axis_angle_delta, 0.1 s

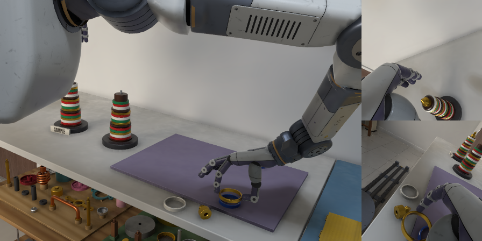R 287 -419 60, -15 28 -95, 38 90 20, 76, tips 15 12 109, 22 76 126, 4 131 118, -15 128 112, -33 115 95. L 641 110 338, 0 0 -100, -100 0 0, 96, tips 15 12 123, 21 -106 124, 4 -106 125, -13 -107 122, -28 -104 102. Base. Camera -427 -375 468, 94 11 -32, 14 -99 7

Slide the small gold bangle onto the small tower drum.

right position: 4.1 4.3 2.0; rotation: 0.01 -0.05 -1.00 9.5; gripper: 6.1; thumb: 0.0 0.2 0.0; index: 0.0 -0.5 -0.1; middle: 0.0 0.0 0.0; little: 0.0 0.0 -0.1
left position: 0.0 0.0 0.0
base: 0.0 0.0 0.0
